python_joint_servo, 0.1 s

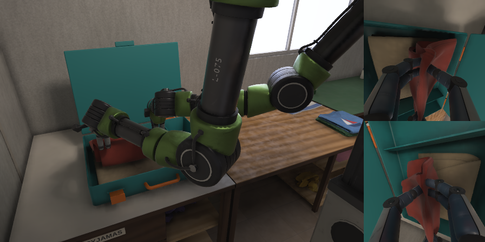R joints -53 26 59 -62 -58 -101, 560 201 152, 41 -2 -91, -91 5 -41, 1, tips 0 -8 143, 12 9 145, -12 10 145. L joints 29 -1 95 44 -43 129, 570 396 151, 41 -2 -91, 91 -5 41, 4, tips 0 10 143, 12 -11 145, -12 -11 145. Torso joints 774. Base. Camera -224 456 620, 80 -38 -46, -43 -90 -1
right.servo_j([-0.926, 0.457, 1.026, -1.089, -1.004, -1.763])
right.gripper.move(0.001)
right.move_thumb(0.000, -0.008, 0.143)
right.move_index(0.012, 0.009, 0.145)
right.move_middle(-0.012, 0.010, 0.145)
left.servo_j([0.502, -0.009, 1.653, 0.770, -0.751, 2.258])
left.gripper.move(0.004)
left.move_thumb(0.000, 0.010, 0.143)
left.move_index(0.012, -0.011, 0.145)
left.move_middle(-0.012, -0.011, 0.145)
torso.move(0.774)
base.move(0.000, 0.000, 0.000)

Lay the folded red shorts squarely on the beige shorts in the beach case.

right.servo_j([-0.947, 0.437, 1.027, -1.120, -1.011, -1.723])
right.gripper.move(0.000)
right.move_thumb(0.000, 0.009, 0.134)
right.move_index(0.012, -0.005, 0.138)
right.move_middle(-0.012, -0.005, 0.138)
left.servo_j([0.523, -0.037, 1.657, 0.821, -0.742, 2.202])
left.gripper.move(0.000)
left.move_thumb(0.000, -0.007, 0.134)
left.move_index(0.012, 0.005, 0.138)
left.move_middle(-0.012, 0.004, 0.139)
